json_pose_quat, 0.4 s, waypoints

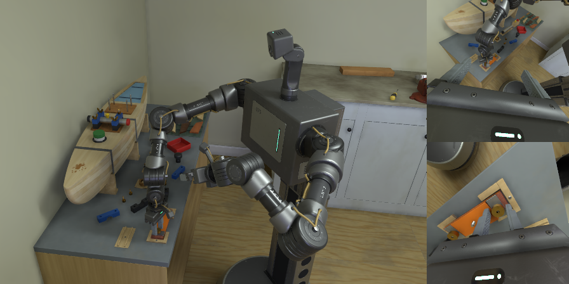R 527 -167 42, 0 0 -100, 82 57 0, 34. L 457 86 488, 0 -82 -57, -100 1 -3, 110. Base. Camera 938 1053 1273, -41 -75 -52, -89 46 4
{"right": {"position": [0.527, -0.167, 0.042], "rotation": [0.002, -0.462, -0.887, 0.000], "gripper": 0.034}, "left": {"position": [0.457, 0.086, 0.488], "rotation": [0.323, 0.617, -0.634, 0.335], "gripper": 0.110}, "base": [0.000, 0.000, 0.000]}

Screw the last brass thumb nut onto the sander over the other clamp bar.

{"right": {"rotation": [0.001, -0.460, -0.888, 0.001], "gripper": 0.014}}
